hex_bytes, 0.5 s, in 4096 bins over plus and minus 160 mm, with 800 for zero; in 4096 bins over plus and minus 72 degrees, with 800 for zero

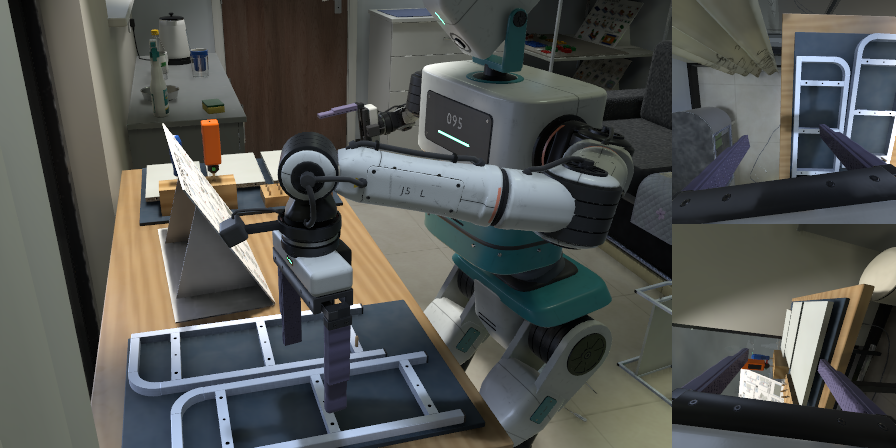R -30 575 1803, -93 13 -34, 12 99 4, 128. L -28 488 623, 0 100 0, -41 0 91, 128. Base. Camera 675, 0 43 90, 100 0 0

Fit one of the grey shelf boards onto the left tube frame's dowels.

7FB80B834800800800000800800800800800800000800800800
